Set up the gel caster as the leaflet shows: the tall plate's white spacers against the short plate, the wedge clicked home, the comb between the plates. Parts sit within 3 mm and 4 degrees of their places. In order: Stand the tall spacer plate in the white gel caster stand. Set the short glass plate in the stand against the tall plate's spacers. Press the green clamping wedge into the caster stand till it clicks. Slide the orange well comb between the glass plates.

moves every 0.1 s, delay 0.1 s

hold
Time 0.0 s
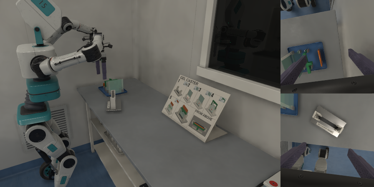C523 R432605589500600500547500412128e437548515 L397605704500600500453500588128e363519640

Le497497502
Le493493506
Le490491509
hold
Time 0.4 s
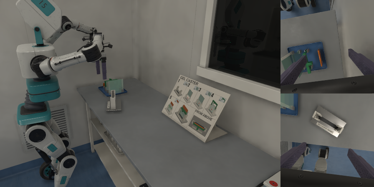C523 R432605589500600500547500412128e437548515 L397605704500600500453500588128e360517642

hold
hold
hold
B500500496
B499500490
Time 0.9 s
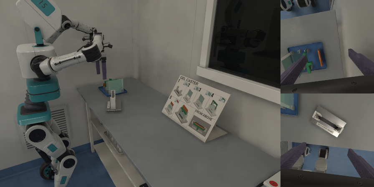C523 R432605589500600500547500412128e437548515 L397605704500600500453500588128e360517642

B498500482
B497500474
R500500499 L501500499 B496500467
B495500460
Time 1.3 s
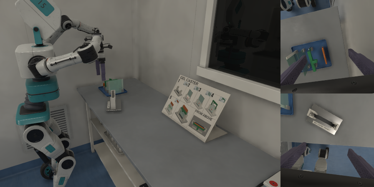C523 R432605581500600500542500409128e433548509 L404605699500600500458500591128e363517640

B495500453
B494500447
B493501442
B493501437
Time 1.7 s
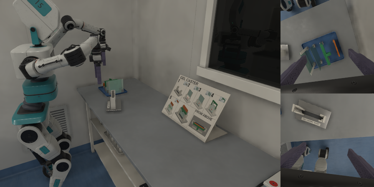C523 R431605564500600500528500404128e421548493 L421605684500600500472500596128e370517633

L500499500 B492501432
R500500499 B492500428
L500500499 B491500424
L500500499 B491501421
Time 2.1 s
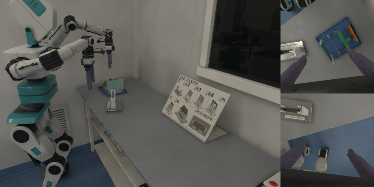C523 R422605537500600500504500400128e394548468 L441605656500600500496500600128e381517617

B491501419
B491501418
B491500417
B491500417
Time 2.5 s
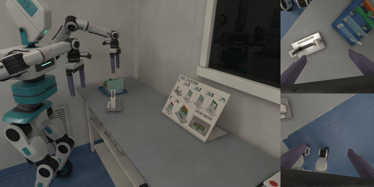C523 R407605512500600500479500402128e362548453 L455605622500600500521500598128e387517599

B490501418
B490501419
B491501420
B492501423
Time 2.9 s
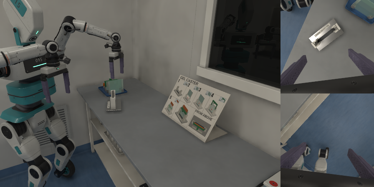C523 R389605494500600500458500409128e336548446 L460605592500600500542500591128e388517586

B492501427
B492500431
B493500435
B493500440
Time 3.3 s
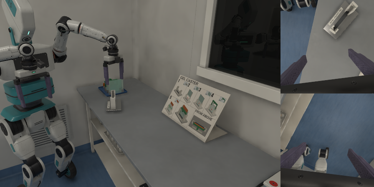C523 R367605480500600500439500420128e305548445 L458605560500600500561500580128e387517570

B494500446
L500500501 B494500452
B495501458
R501500500 L501500501 B496501465
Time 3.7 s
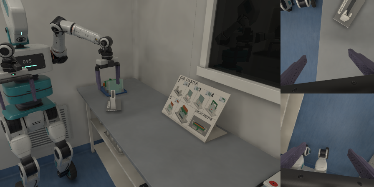C523 R350605473500600500428500431128e282548449 L452605538500600500572500569128e383517558

B497500472
B498500480
R500500500 B499500487
R501500501 L500500501
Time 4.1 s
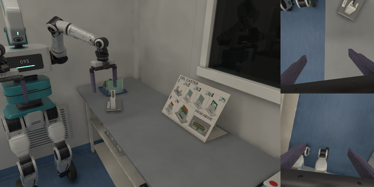C523 R341605471500600500422500437128e269548453 L448605527500600500578500563128e380517552

hold
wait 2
L500500500
hold
hold
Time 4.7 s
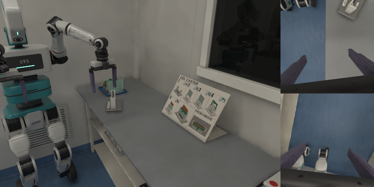C523 R341605471500600500422500437128e269548453 L448605527500600500578500563128e380517552

L499502511500504500460e497498500
L499503524500508500460e495496502
L500505537500513500460
L500507547500517500460
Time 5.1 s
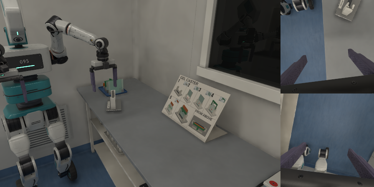C523 R341605471500600500422500437128e269548453 L448606534500600500583500556116e379516552

L499507552500518500465e500487516
L499507553500519500500e501489515
L499507553501519500500e503491514
L499507554501519500500e505493512
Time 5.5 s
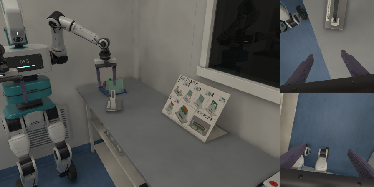C523 R341605471500600500422500437128e269548453 L447609556500600499595500531073e379510560

L499507554501519500500e507494513
L499508553501519500500e509496513
L499508553501519500500e512494520
L499507553501519500500e514493523
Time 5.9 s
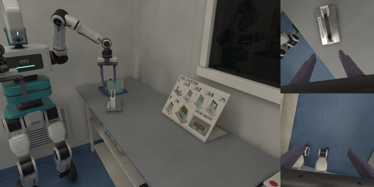C523 R341605471500600500422500437128e269548453 L446613583500600500600500499070e384506569

L499507554500519500500e515495524
L499507554501519500500e515495529
L499507553501519499500
L499508553501519499500e515496535
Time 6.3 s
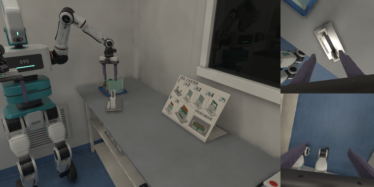C523 R341605471500600500422500437128e269548453 L445616606500600499596500471070e390503583

L499508553501519500500e517502525
L500507553501519500500e518505522
L500507554501519500500e518507522
L499508554501519500500e519510521
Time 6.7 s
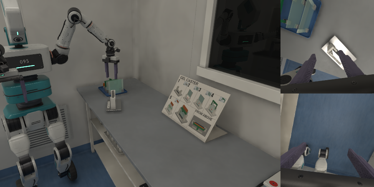C523 R341605471500600500422500437128e269548453 L445619626500600499585500448070e396504592

L499508553501519500500e520512520
L499507553501518500500e521514521
L499507553501518500500e521516521
L499507550501518499500e521517521
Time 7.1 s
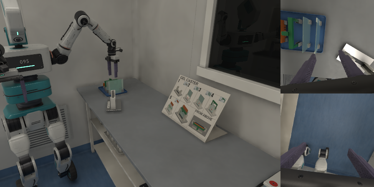C523 R341605471500600500422500437128e269548453 L444623653499600500565500424070e407511605

L500506539500515499500e517515516
L500504527501510500500e512512511
L500502514501505500500e506507505
hold
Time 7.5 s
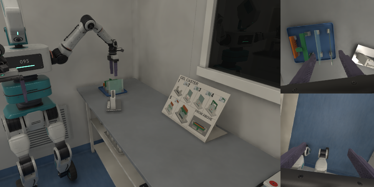C523 R341605471500600500422500437128e269548453 L444625665500600500552500415070e412516611

hold
hold
hold
L503508497500501500460
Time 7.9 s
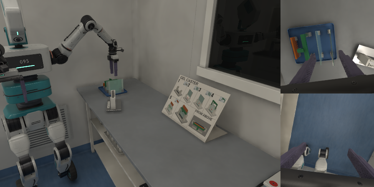C523 R341605471500600500422500437128e269548453 L444625665500600500552500415070e412516611

L506518494500501500460
L508526492500501500460
L508529493500502500500
L505526496500501500469
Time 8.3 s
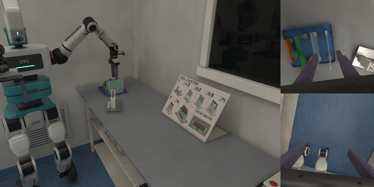C523 R341605471500600500422500437128e269548453 L447635663499600500550500413036e416520613

L502520498
L500511500
L500504500
hold
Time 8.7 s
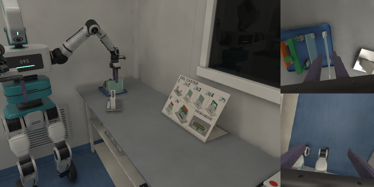C523 R341605471500600500422500437128e269548453 L447641662500600500550500413026e418523615

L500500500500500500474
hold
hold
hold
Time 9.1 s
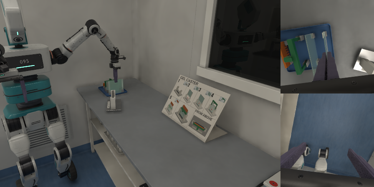C523 R341605471500600500422500437128e269548453 L447641662500600500550500413002e418523615

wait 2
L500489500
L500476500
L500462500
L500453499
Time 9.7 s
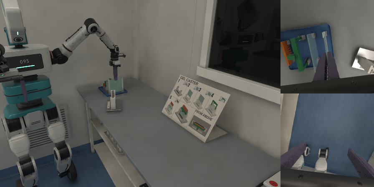C523 R341605471500600500422500437128e269548453 L447634662500600500550500413004e417521613

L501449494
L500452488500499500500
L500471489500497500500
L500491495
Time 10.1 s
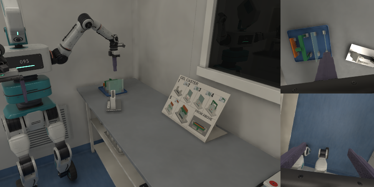C523 R341605471500600500422500437128e269548453 L447613659501600501551500414000e410513604

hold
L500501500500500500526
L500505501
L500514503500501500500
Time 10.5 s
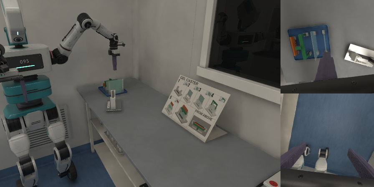C523 R341605471500600500422500437128e269548453 L447612659500600501553500415000e409512602

L500528506
L500539508500501500500
L500537508500502500500
L500528506
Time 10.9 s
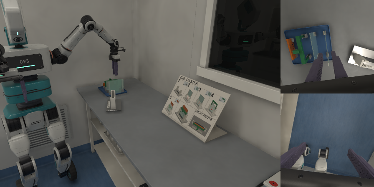C523 R341605471500600500422500437128e269548453 L447626661500600500551500414026e413516607

L501516503500501500500
L500506501
hold
hold
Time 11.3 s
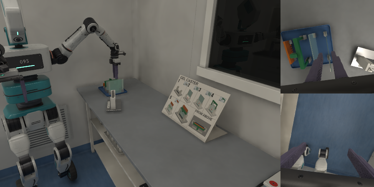C523 R341605471500600500422500437128e269548453 L447632662500600500550500413026e416520611

L500501500
L500509500
L500518500
L500521500
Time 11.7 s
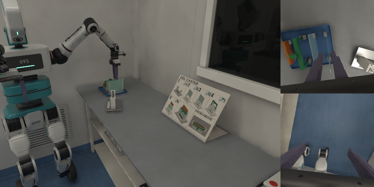C523 R341605471500600500422500437128e269548453 L447634662500600500550500413026e416520611

L500519500
L500512500
hold
hold
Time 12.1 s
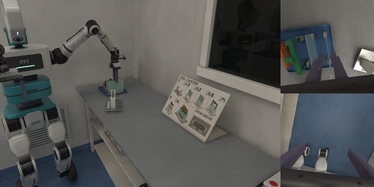C523 R341605471500600500422500437128e269548453 L447641662500600500550500413026e419524614

L500499500500500500474
hold
hold
hold
hold
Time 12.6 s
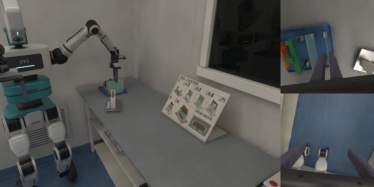C523 R341605471500600500422500437128e269548453 L447641662500600500550500413002e419524614

hold
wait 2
L500490500
L500477500
L500462500
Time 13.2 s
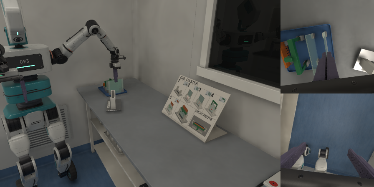C523 R341605471500600500422500437128e269548453 L447639662500600500550500413002e418523613

L500452499
L500448495
L500451488500498500500
L501462476500489500500e486487471
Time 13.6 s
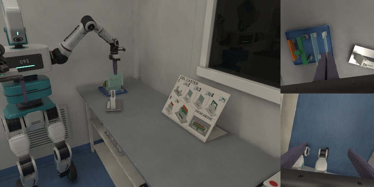C523 R341605471500600500422500437128e269548453 L447620662500600500550500413002e412516606

L501475463500478500500
L501489454500472500500
L501498449500471501500
L502502447499471501500
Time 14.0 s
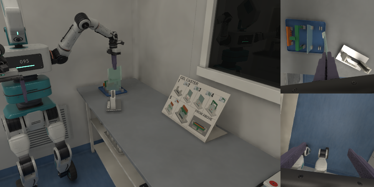C523 R341605471500600500422500437128e269548453 L448608647501600501572500431002e408513589

L502503447499472500500
L501504447499472500500
L501504447499472500500e485516459
L502503448499472500500e483516462
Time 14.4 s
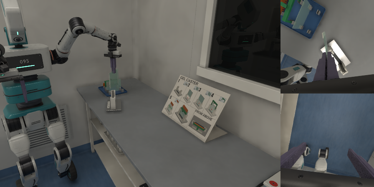C523 R341605471500600500422500437128e269548453 L449610621500600500596500473002e402521563

L502503451499474500500e483517466
L501502462500479500500e486514474
L500502474500486500500
L500501486499493500500
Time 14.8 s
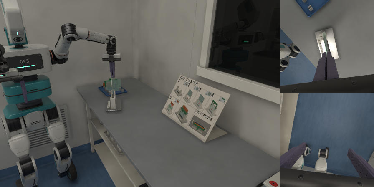C523 R341605471500600500422500437128e269548453 L450611602500600501600500507002e396527551

hold
hold
hold
L500506501
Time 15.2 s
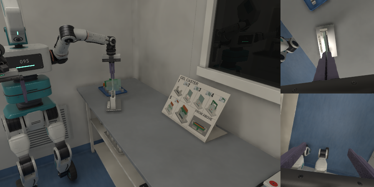C523 R341605471500600500422500437128e269548453 L450612600500600500599500511002e396527550

L501514501
L501519501
L500522500
L500528500
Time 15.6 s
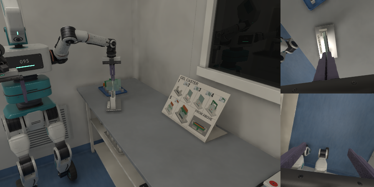C523 R341605471500600500422500437128e269548453 L450618600500600499599500511002e398530550

L501533500
L501532501
L501527501
L501520500e507507502
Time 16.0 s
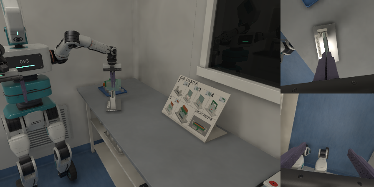C523 R341605471500600500422500437128e269548453 L451630600500600499599500511002e402535550

L501515500500500500524e505505502
L501508500e503503501
Le501501500
hold
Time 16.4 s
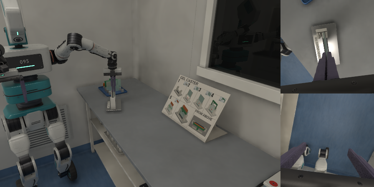C523 R341605471500600500422500437128e269548453 L451637600500600499599500511002e405538550

hold
hold
hold
hold
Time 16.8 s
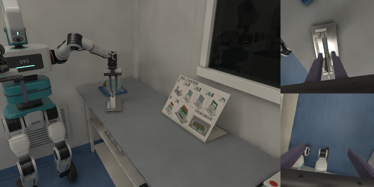C523 R341605471500600500422500437128e269548453 L451637600500600499599500511026e405538550

L500490500
L500480502
L498474511500505500500
L497474523501510500500
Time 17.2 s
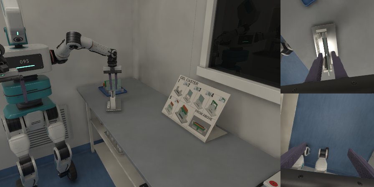C523 R341605471500600500422500437128e269548453 L451631601500600499600500510026e404536550

L495484536500516501500
L494496546500521501500e519484533
L494504550500522500500e520485538
L494505550501521500500e519489538
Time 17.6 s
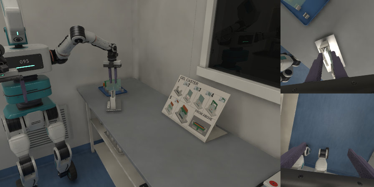C523 R341605471500600500422500437128e269548453 L448626620500600499598500480026e410527564

L494505549501522500500
L494506549501523500500
L493508549501523500500
L494508549501522500500
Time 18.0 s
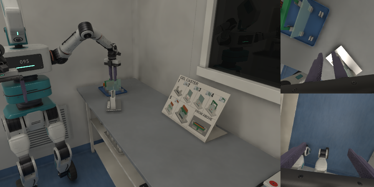C523 R341605471500600500422500437128e269548453 L445629639500600500588500452026e415525578

L494508549500522499500
L494508548500522500500
L494509547501521500500
L495508544501520500500
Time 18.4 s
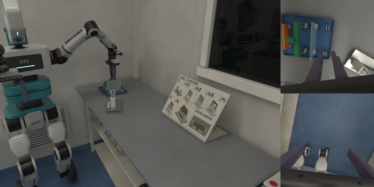C523 R341605471500600500422500437128e269548453 L442632660499600499567500426026e420524599

L496506535501516499500
L497504524501511499500
L498502512501505500500
hold
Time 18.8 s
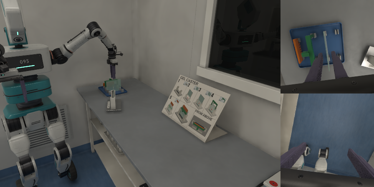C523 R341605471500600500422500437128e269548453 L440635674500600500550500413026e421527614

L500500500500500500500
hold
L500501500
L501508500
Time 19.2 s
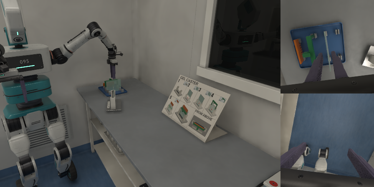C523 R341605471500600500422500437128e269548453 L440635674500600500550500413026e421527614

L501515499
L501518499
L500516500
L500510500
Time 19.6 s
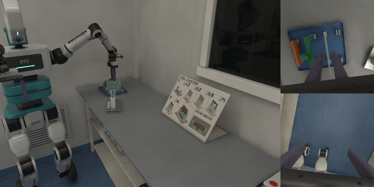C523 R341605471500600500422500437128e269548453 L441641674500600500550500413026e422529616

hold
hold
L499500500500500500474
hold
L500500500
